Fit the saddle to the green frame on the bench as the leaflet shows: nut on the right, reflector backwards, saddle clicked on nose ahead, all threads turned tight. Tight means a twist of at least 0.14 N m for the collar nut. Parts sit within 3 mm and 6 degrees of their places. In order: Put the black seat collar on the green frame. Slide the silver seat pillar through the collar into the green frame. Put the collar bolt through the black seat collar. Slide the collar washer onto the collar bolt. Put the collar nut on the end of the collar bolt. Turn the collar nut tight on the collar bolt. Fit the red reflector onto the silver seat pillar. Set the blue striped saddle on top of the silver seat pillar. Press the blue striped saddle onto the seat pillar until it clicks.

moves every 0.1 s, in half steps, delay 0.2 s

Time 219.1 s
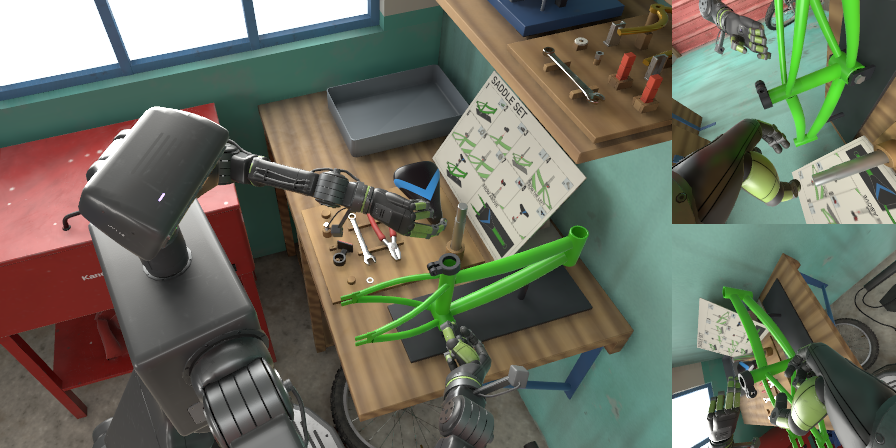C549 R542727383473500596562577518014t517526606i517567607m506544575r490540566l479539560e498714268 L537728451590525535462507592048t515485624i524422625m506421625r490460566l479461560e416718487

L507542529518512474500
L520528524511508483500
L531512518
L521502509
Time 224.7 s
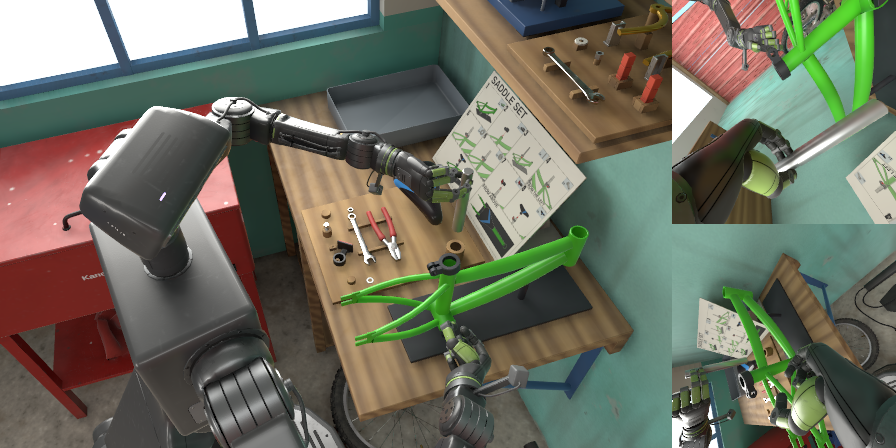C549 R542727383473500596562577518014t517526606i517567607m506544575r490540566l479539560e498714268 L551699450600501503497501600016t516470624i525439625m507439625r490457556l478458551e432685497

L476418434500530500500
L473440425500534500500
L473462418500536500500e530466488
L473486420500534500500e531482486
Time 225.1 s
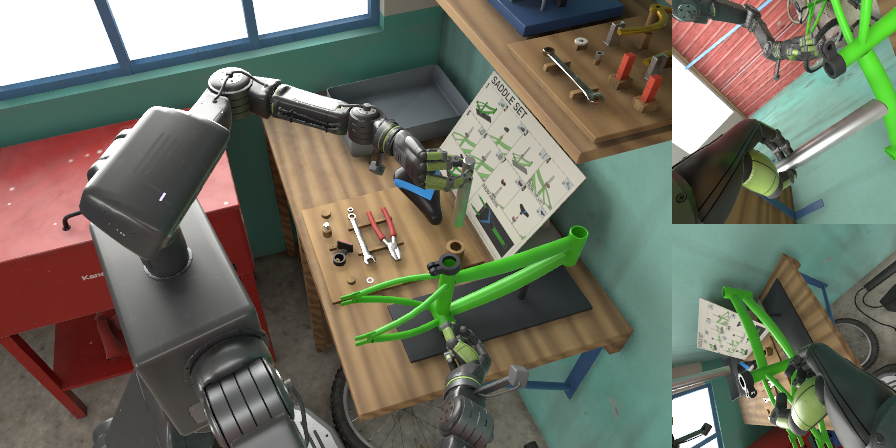C549 R542727383473500596562577518014t517526606i517567607m506544575r490540566l479539560e498714268 L548683438599501484516501599016t516470624i525439625m507439625r490457556l478458551e434674497

L475502424500528500500e531496486
L482524447500516500500
L488522475499506498500
L494520496
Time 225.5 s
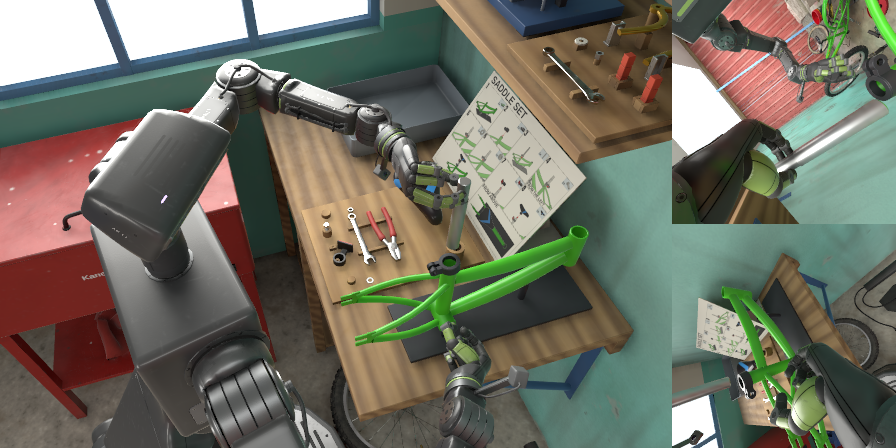C549 R542727383473500596562577518014t517526606i517567607m506544575r490540566l479539560e499715268 L541680418591502459541501591016t516470624i525439625m507439625r490457556l478458551e441670494

L496506501
hold
hold
hold
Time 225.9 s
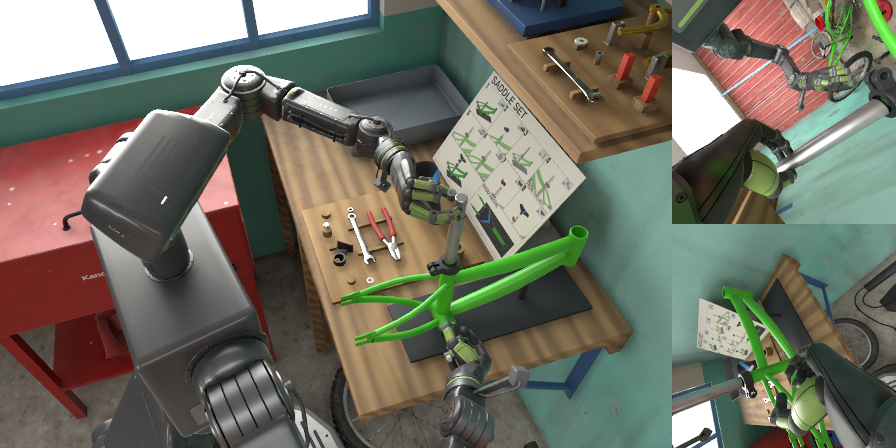C549 R542727383473500596562577518014t517526606i517567607m506544575r490540566l479539560e499715268 L541684417591502458542501591016t516470624i525439625m507439625r490457556l478458551e442672494

hold
hold
L496496501
hold
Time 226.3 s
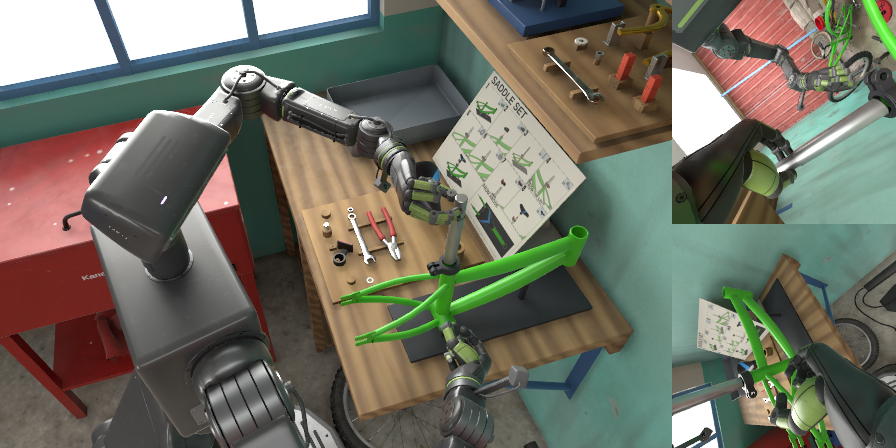C549 R542727383473500596562577518014t517526606i517567607m506544575r490540566l479539560e499715268 L541684417591502458542501591016t516470624i525439625m507439625r490457556l478458551e442672494

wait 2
L497500499
L497506499
L498510501
L498510501
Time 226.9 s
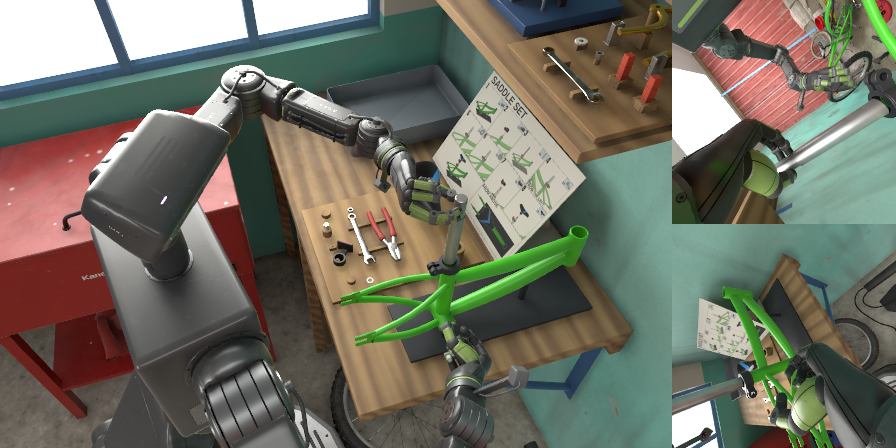C549 R542727383473500596562577518014t517526606i517567607m506544575r490540566l479539560e499715268 L541685416591502458542501591016t516470624i525439625m507439625r490457556l478458551e442673494

L498508501
L497508499
L496508500
L496508501t504467485
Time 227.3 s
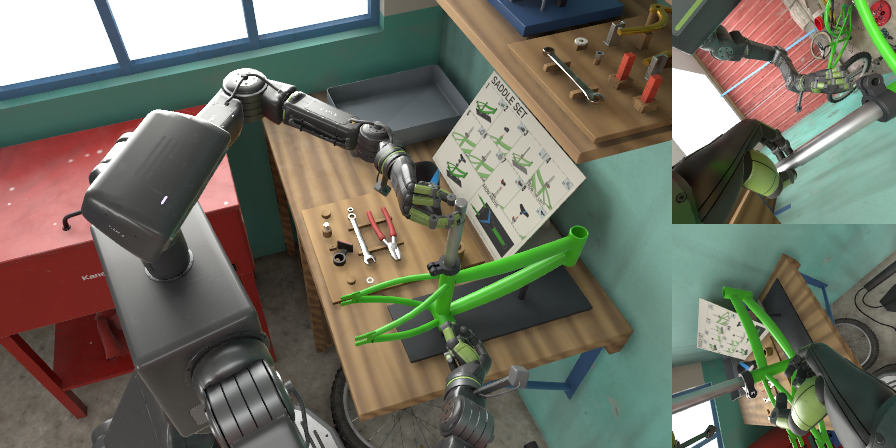C549 R542727383473500596562577518014t517526606i517567607m506544575r490540566l479539560e499715268 L541687416591502458542501591016t516470624i525439625m507439625r490457556l478458551e442675494

L496508501
L498508501
L497504499
hold
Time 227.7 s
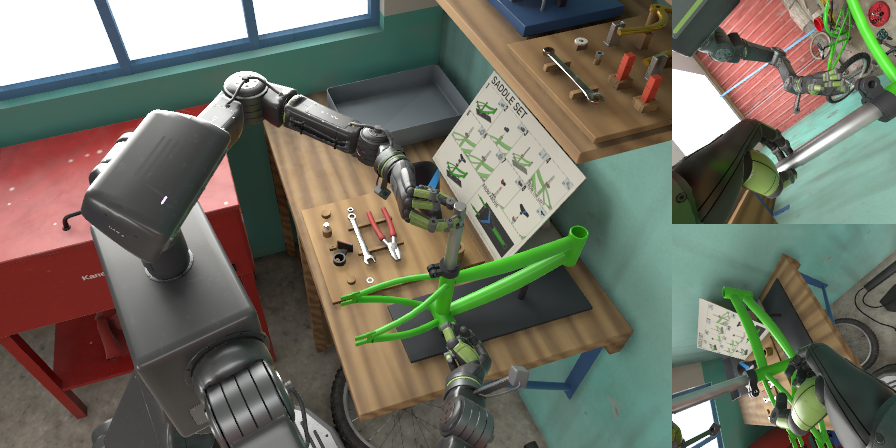C549 R542727383473500596562577518014t517526606i517567607m506544575r490540566l479539560e499715268 L541690416591502458542501591016t516470624i525439625m507439625r490457556l478458551e442676494

L496498500
L496498501
L496500501
L496512501
L496526501
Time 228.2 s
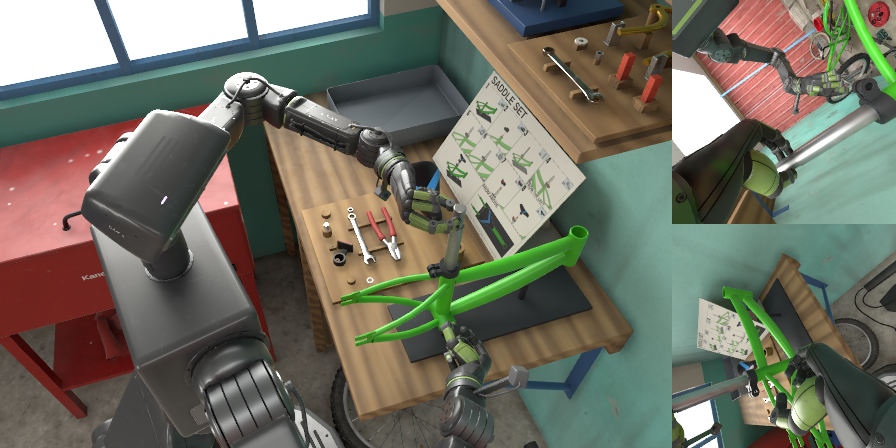C549 R542727383473500596562577518014t517526606i517567607m506544575r490540566l479539560e499715268 L541690416591501458542501591016t516470624i525439625m507439625r490457556l478458551e442677494

L498534501
L498534501
L497534499
L496534500
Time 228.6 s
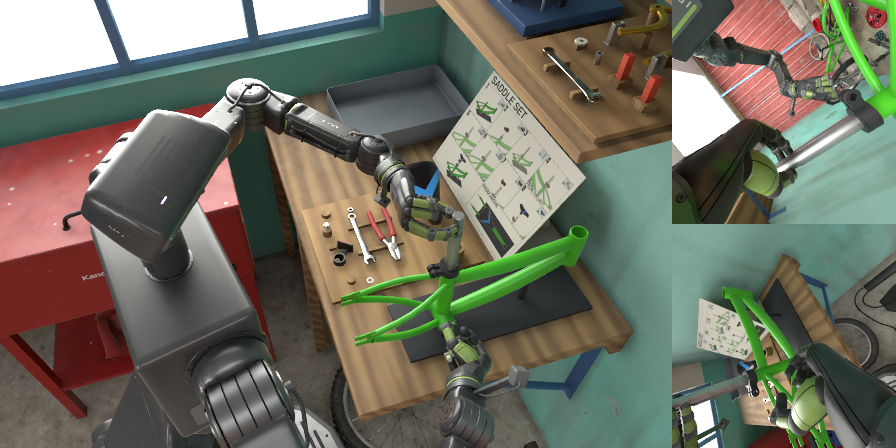C549 R542727383473500596562577518014t517526606i517567607m506544575r490540566l479539560e499715268 L541696416591501458542501591016t516470624i525439625m507439625r490457556l478458551e442680493

L496532500
L496530501
L498522501
L498514501
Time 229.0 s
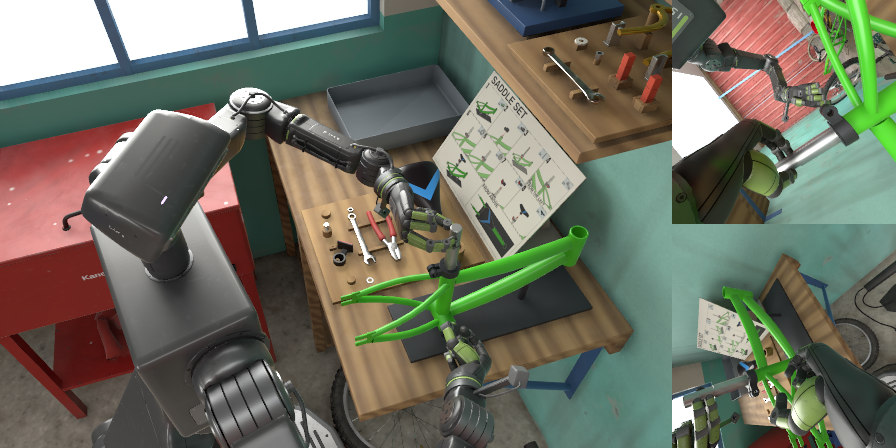C549 R542727383473500596562577518014t517526606i517567607m506544575r490540566l479539560e499715268 L541705416591501458542501591016t516470624i525439625m507439625r490457556l478458551e442687493

L497506499
hold
L496500501
hold
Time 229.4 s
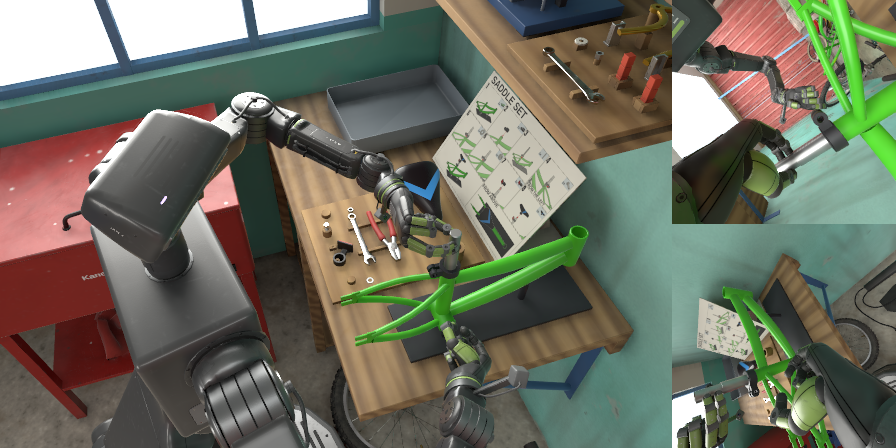C549 R542727383473500596562577518014t517526606i517567607m506544575r490540566l479539560e499715268 L541707416591501458542501591016t516470624i525439625m507439625r490457556l478458551e443688492

Lt503473489i496514495m499513494
Lt501489497i499505498m499505498
Lt500501500i500499500m500499500
Lt500503500i501497500m500497500
Lt500504500i501495500m500495500
Lt500511500i500487500m500487500r500501502l500501501
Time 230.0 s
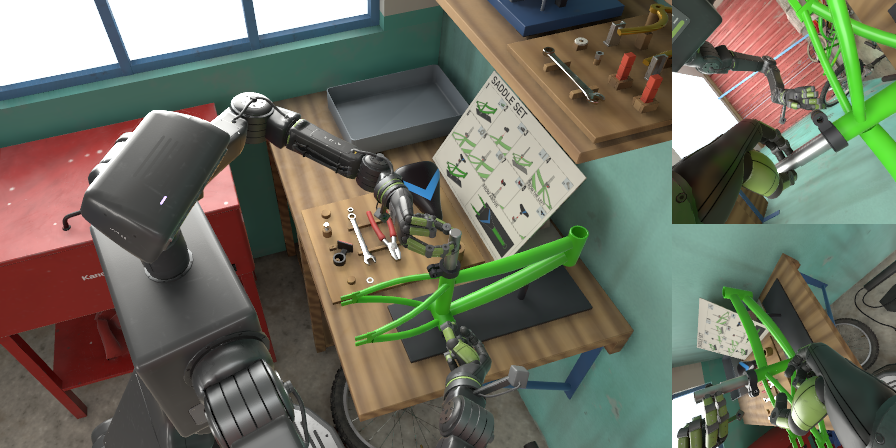C549 R542727383473500596562577518014t517526606i517567607m506544575r490540566l479539560e499715268 L541707416591501458542501591020t515472624i525437625m507437625r490457556l478458551e442688492

Lt500509500i499489500r500502506l501502505
Lt500506500i499493500m500493500r500502504l500502504
Lt500501500r500501507l501501506
Lm499500500r500501505
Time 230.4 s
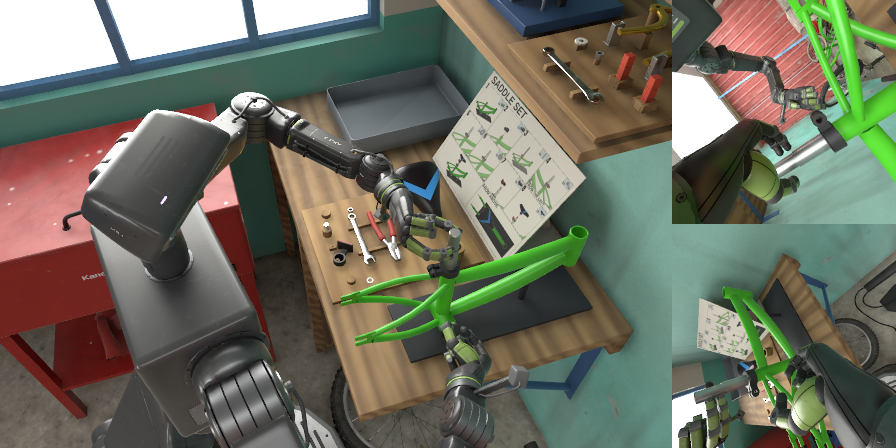C549 R542727383473500596562577518014t517526606i517567607m506544575r490540566l479539560e499715268 L541708416591501458542501591040t515481624i524426625m507426625r490458559l478460553e442688492

R497498503t501504500i501496500 L494498502r500501505l501500504
R495500515495502508500 L476498509r500500502l500500502
R493500531490502519500t501504500i501495500 L456500519r500500501
R491500542486502525500t500503500i500496500 L445508524496494506500
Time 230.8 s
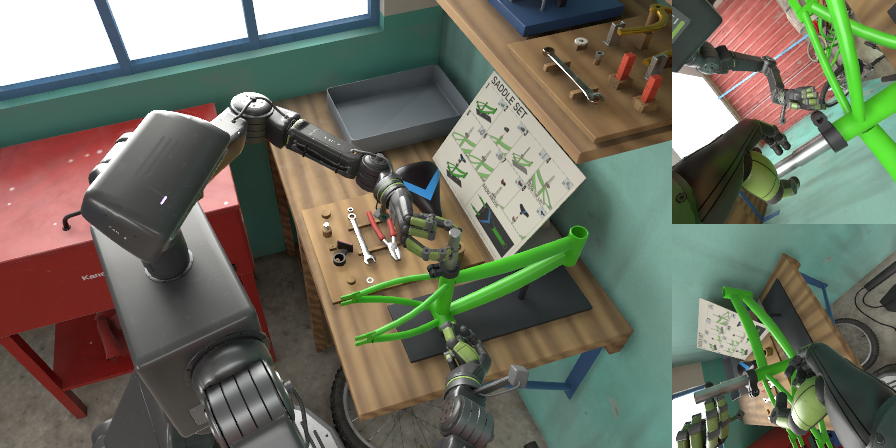C549 R542727384473500596561577517011t517528606i518565608m506544575r490540566l479539560e499715268 L540708416591501458542501591041t515481624i524426625m506425625r490460565l479461559e442688492

R488502547485502527500 L445518524491486516500
R488502547483502528500t500502500 L449528522489482521500
R490504547483504528500t500500499i500498499m500500499r500500499l500500499 L450536520489478526500
R490504547486504525500t501508496i502490495m500500497r500500498l500500498 L452542519487478528500
